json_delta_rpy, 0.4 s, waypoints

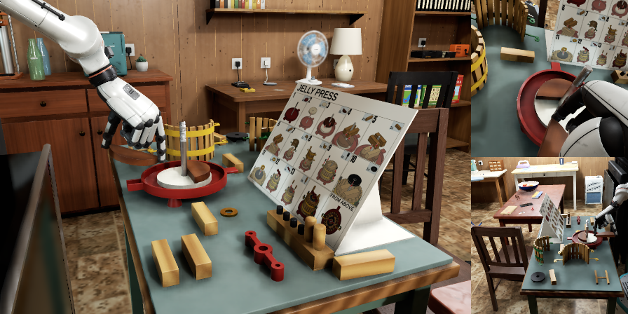R 439 17 119, -8 31 -95, 82 -53 -23, 88, tips 20 -8 177, 21 139 179, 9 63 89, -14 61 80, -31 59 72. Base. Camera 225 -959 414, 44 84 -31, 89 -46 0

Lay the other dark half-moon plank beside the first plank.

{"arm": {"position": {"x": 27.0, "y": -30.1, "z": -5.2}, "rotation": {"roll": -3.8, "pitch": -2.7, "yaw": -25.8}, "grip": 0.54, "thumb": {"thumb_x": 0.2, "thumb_y": 20.8, "thumb_z": 3.0}, "index": {"index_x": 0.6, "index_y": -19.5, "index_z": 3.2}, "middle": {"middle_x": 0.0, "middle_y": 0.0, "middle_z": -0.1}, "ring": {"ring_x": -0.6, "ring_y": -0.2, "ring_z": -0.3}, "little": {"little_x": 0.9, "little_y": -0.7, "little_z": 0.7}}, "base": {"forward": 0.1, "left": 0.1, "turn_left": 0.0}}
